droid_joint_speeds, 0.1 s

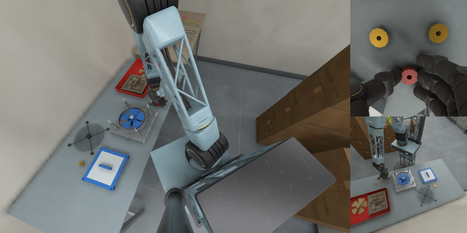R joints -16 32 -12 127 17 23 79, 565 53 23, 0 0 -100, 2 -100 0, 23, tips 0 -23 175, 30 20 177, 0 23 178, -30 20 177. Torso joints 490. Camera -1 175 804, 44 -21 -87, -43 -90 0

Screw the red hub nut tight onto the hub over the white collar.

[0.00, 0.00, 0.00, 0.00, 0.00, 0.00, 0.00, 0.95, 0.000, 0.010, 0.006, 0.000, -0.014, 0.002, 0.000, -0.017, -0.003, 0.000, 0.000, 0.000, 0.000]
